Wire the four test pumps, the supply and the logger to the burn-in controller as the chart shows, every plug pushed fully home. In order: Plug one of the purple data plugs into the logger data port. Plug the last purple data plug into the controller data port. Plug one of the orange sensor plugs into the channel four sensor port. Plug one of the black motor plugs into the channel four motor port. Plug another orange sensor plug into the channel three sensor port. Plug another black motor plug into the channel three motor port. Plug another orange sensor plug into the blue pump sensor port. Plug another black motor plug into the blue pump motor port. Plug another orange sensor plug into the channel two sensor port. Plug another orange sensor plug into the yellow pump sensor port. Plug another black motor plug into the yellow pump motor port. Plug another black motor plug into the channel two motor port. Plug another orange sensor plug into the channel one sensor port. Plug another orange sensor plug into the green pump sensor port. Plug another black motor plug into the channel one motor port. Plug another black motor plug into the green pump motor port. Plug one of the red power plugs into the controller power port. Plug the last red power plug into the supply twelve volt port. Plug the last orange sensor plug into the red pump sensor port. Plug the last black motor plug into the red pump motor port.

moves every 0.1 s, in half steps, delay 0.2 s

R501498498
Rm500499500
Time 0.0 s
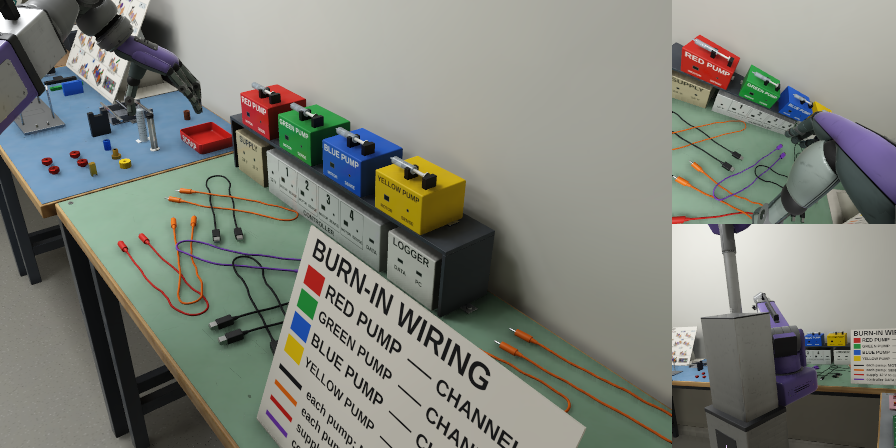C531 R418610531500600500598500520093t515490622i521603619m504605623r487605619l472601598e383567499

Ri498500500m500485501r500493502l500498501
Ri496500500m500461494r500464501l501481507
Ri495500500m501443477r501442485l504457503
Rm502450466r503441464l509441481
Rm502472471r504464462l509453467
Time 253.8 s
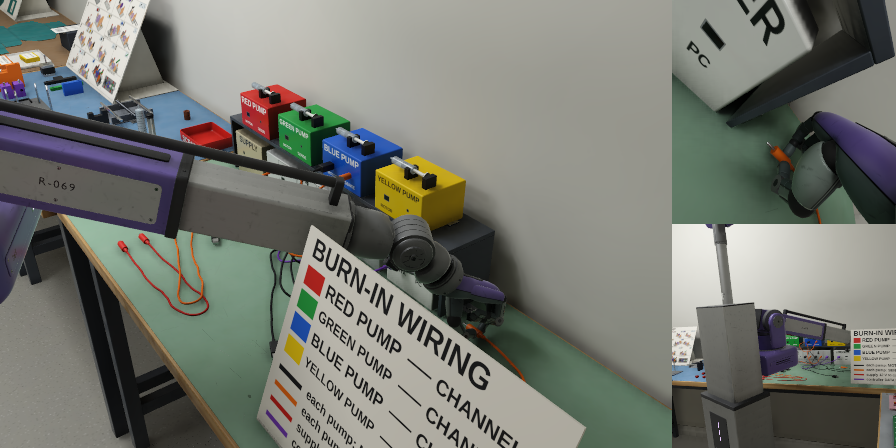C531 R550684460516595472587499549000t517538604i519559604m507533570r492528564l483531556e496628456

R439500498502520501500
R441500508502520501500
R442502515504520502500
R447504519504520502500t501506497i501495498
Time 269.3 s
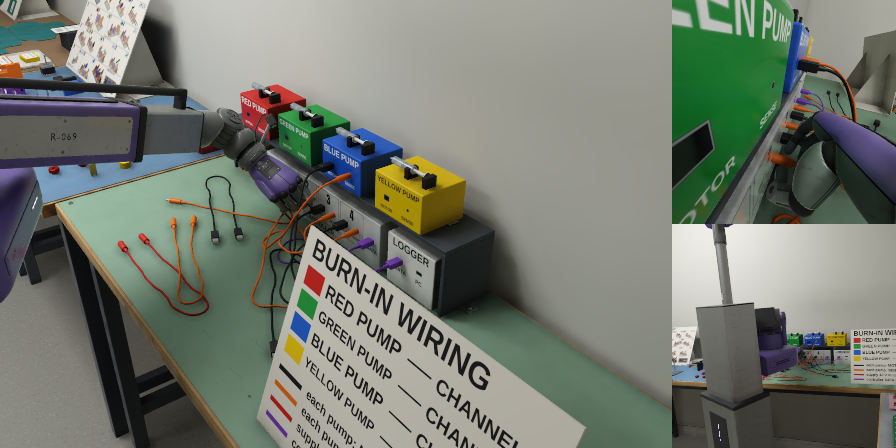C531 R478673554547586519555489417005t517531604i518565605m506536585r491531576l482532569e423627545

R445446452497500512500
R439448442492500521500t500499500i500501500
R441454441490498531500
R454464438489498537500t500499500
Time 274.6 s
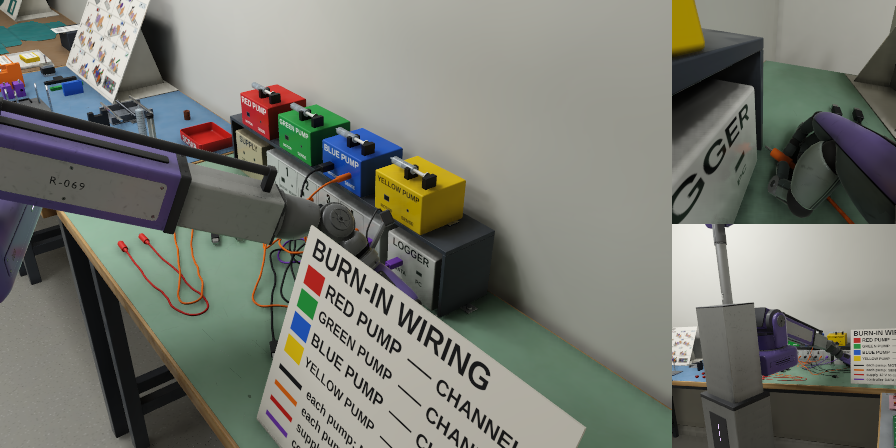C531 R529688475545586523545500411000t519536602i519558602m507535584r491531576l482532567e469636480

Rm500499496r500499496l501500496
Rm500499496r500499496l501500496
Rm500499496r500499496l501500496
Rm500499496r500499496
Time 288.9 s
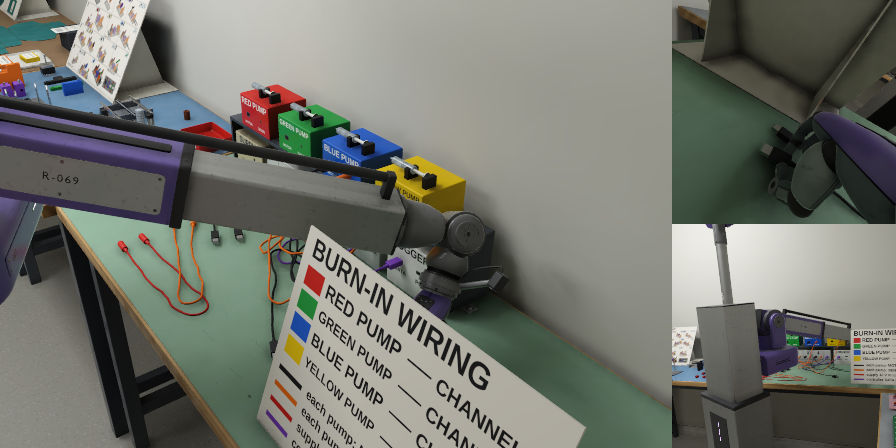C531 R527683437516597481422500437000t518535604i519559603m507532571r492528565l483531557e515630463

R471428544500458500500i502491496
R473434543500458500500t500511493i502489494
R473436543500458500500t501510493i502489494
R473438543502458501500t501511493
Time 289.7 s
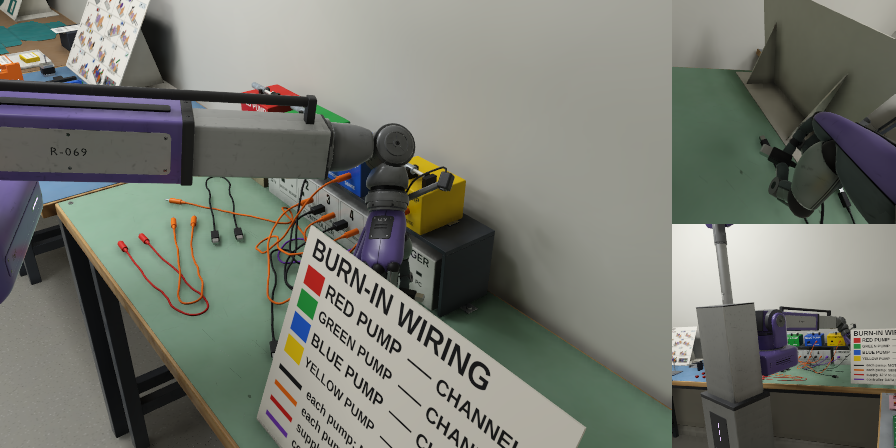C531 R517656454522597492468500405000t518535604i519560604m507532569r492528564l483531556e489606478

R473446547501458498500
R473450552501458498500
R473456552502458501500t501510494i502489494m500501501
R474460556503458499500t501509495i502490495
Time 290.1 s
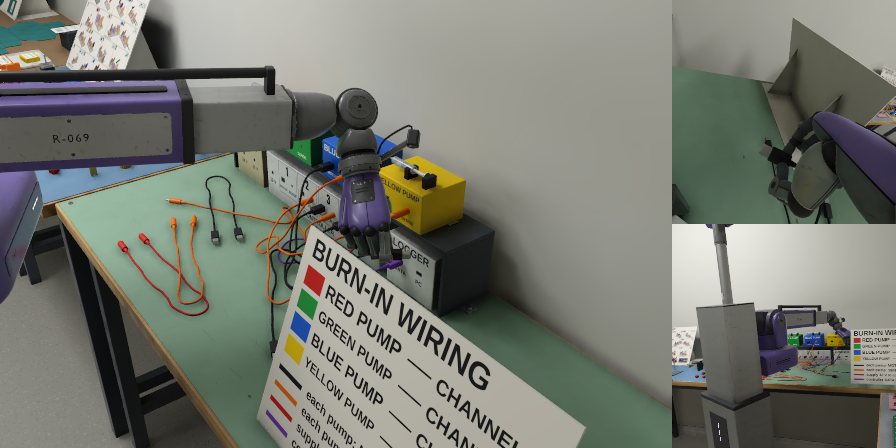C531 R512645463524597499496500400000t518535604i519560604m507532569r492528564l483531556e476596483

R474466556504458497500t501510494i501490494
R474470561504458497500t501509495i501490495
R473474562505458498500t501511493i501489493
R473486571505460498500i502490494m500500499
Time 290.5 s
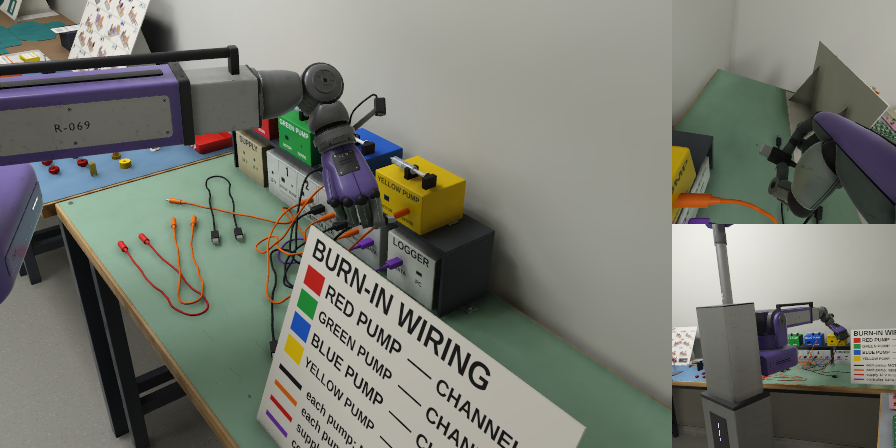C531 R507638475523597507525501403000t518535604i519560604m507533570r492528564l483531556e463590488

R475502577507462499500i502489494
R485530579507468499500t501510494
R495552571506478501500t501511493
R510554549502490505500t502513492i503487493
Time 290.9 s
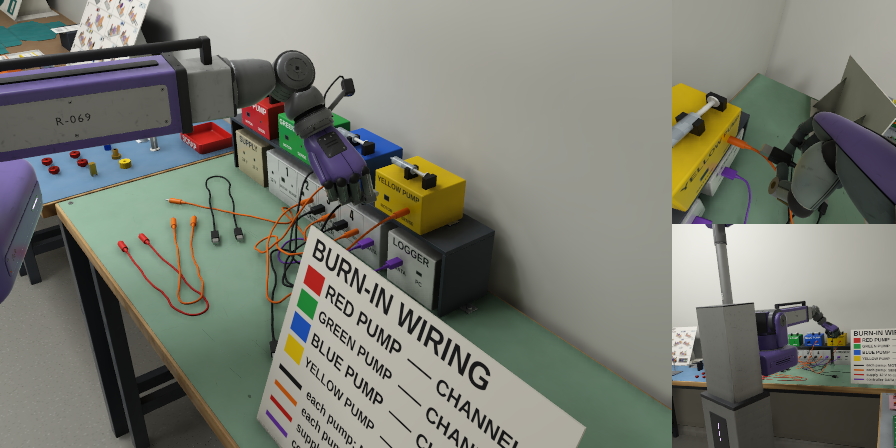C531 R502637490521596516550504413000t518535604i519560604m507533570r492528564l483531556e453587492

R518542528499496506500t502515490i503485491
R513522510499500506500t502517489i504484490
Rt501513492i502488493
Rt501509494i502491495
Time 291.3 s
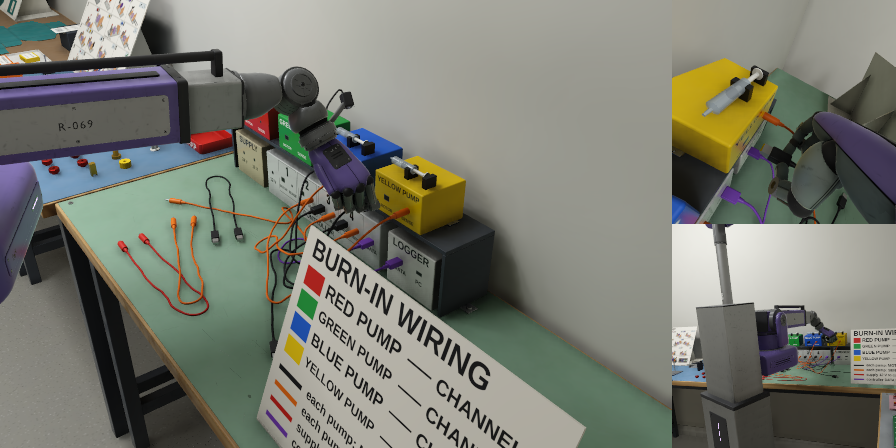C531 R504646500517597518556506417000t518535604i519560604m507533570r492528564l483531556e454594499

R499498497
hold
R507498503501498498500
R520498509503496495500
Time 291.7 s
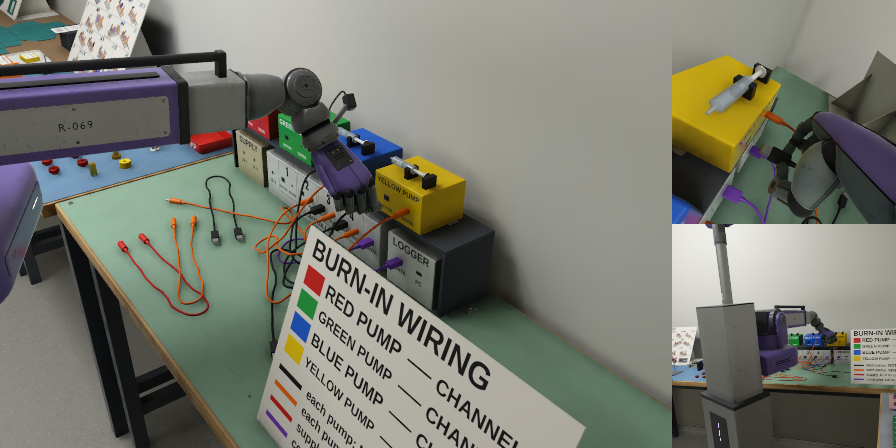C531 R504647500516597518556506417000t518535604i519560604m507533570r492528564l483531556e456595500

R526498515503496493500
R521498512
R512498508503502499500
R505498503504504502500
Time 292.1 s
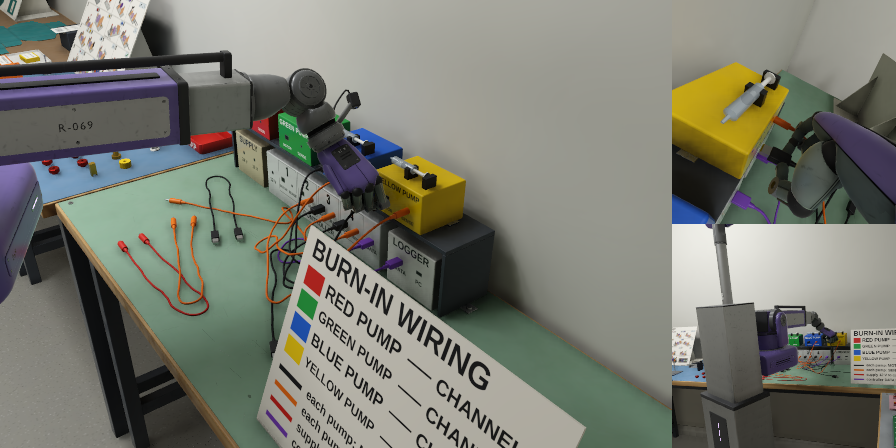C531 R508647502519596520557506418000t518535604i519560604m507533570r492528564l483531556e457595500

R504500502505504503500
Rt502511493i502489493
R501498498t502513492i502487492
Rt502515491i502485491
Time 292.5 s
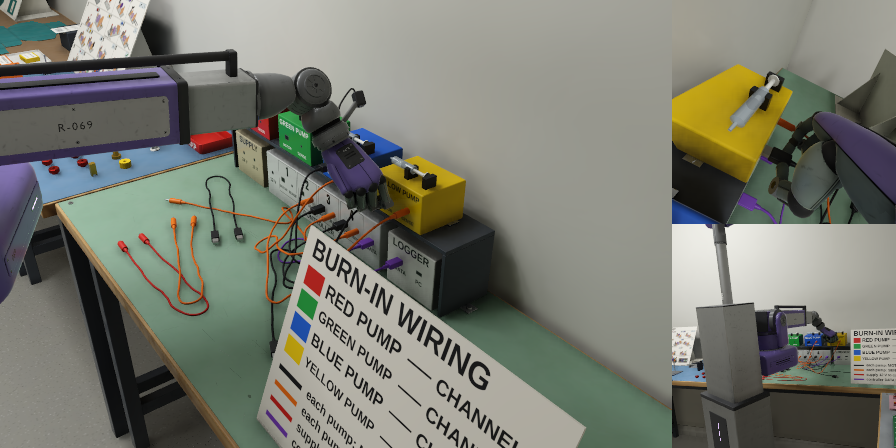C531 R509647503518596522555509417000t518535604i520560605m507533570r492528564l483531556e460595501

Rt502517489i501483489
Rt503521486i504480486
R502498501t503517488i504484489
R504498502502498496500t503519487i504482488
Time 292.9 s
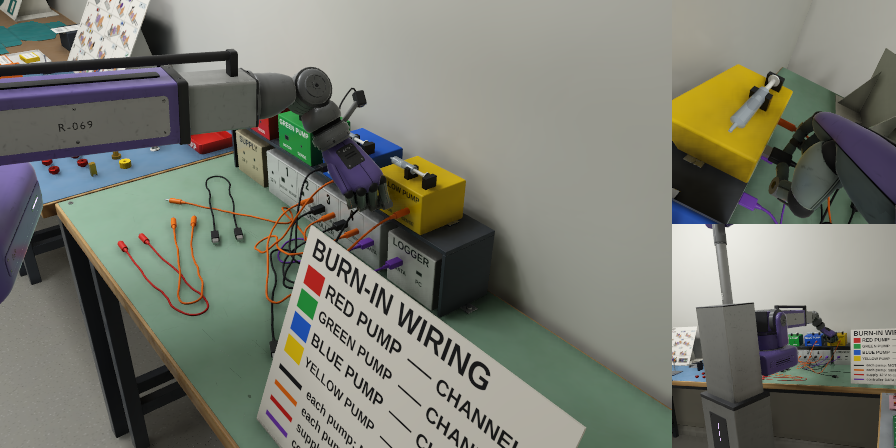C531 R509647503518596522555509417000t518535604i519560604m507533570r492528564l483531556e460595501

R505498503503498495500t503517489i503485491
R505500503503500495500t503520487i504482488
R507500503501500494500t504522484i505479485
R506498505498500490500t504525481i505477482
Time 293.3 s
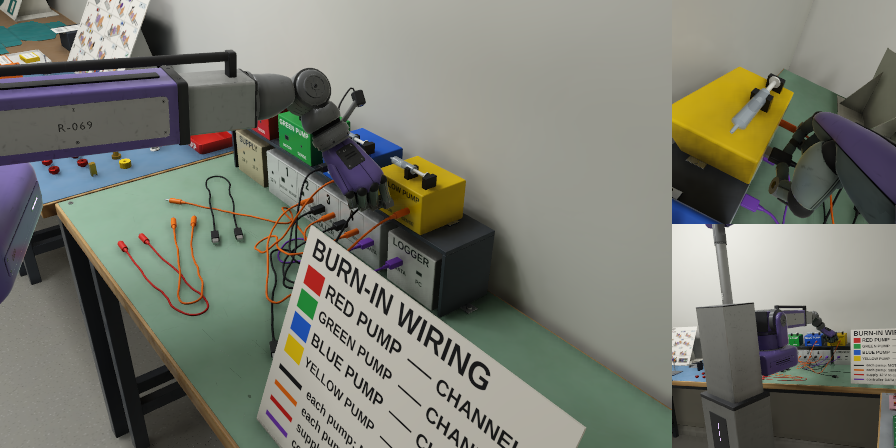C531 R510647504520595523556508418000t518535604i519560604m507533570r492528564l483531556e459595501

R506498505500502491500t505527478i506475479
R508500506504506495500t506529475i507474476
R510500507511506501500
R512500508514506502500i507473476
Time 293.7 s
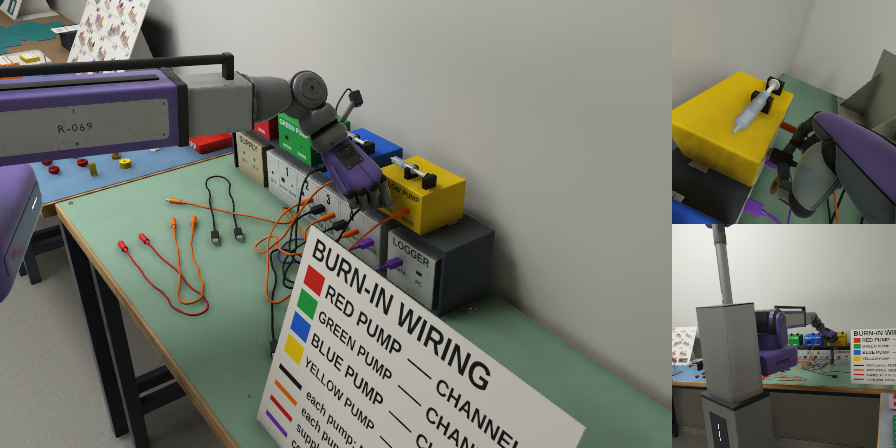C531 R511646504525594523555506417000t516536604i519560604m507533570r492528564l483531556e458597501

R514502509512506503500
R514502509507506503500
R513502506502504501500
R513502506498502499500
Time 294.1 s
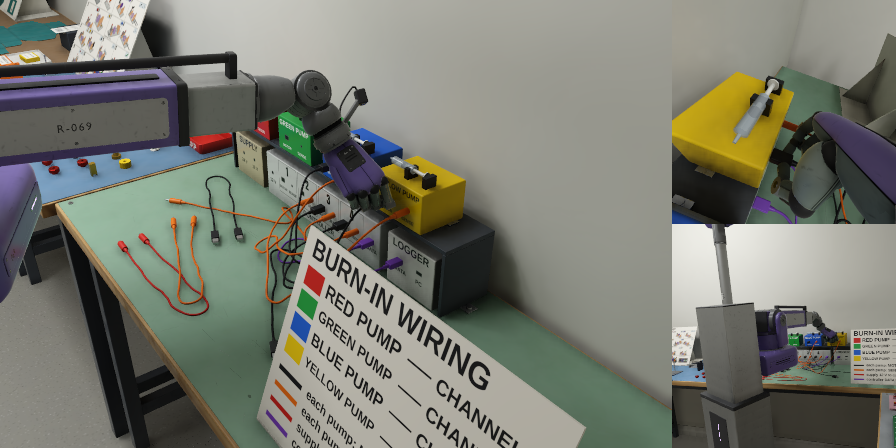C531 R512647505525592529551514415000t516536604i519560604m507533570r492528564l483531556e460596501

R513502506t507528476i508473474
R513502506
hold
hold
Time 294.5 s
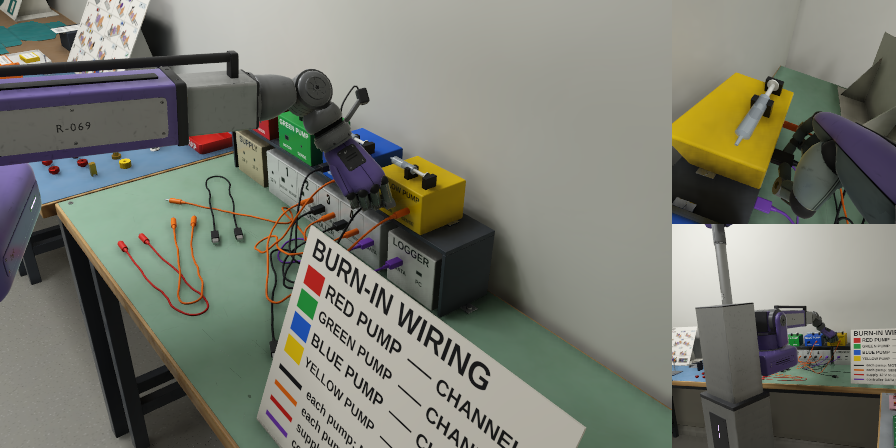C531 R512646505526592529550513414000t514537604i519561604m507533570r492528564l483531556e460596501

R504500500496492498500
R497498496491486496500t506522483i506477482l500500501
R495498496t502509495i502491495r500500499l500500501
Rt499500500i500501500r501500500l501500500
Rt498499499r499500500l501500500
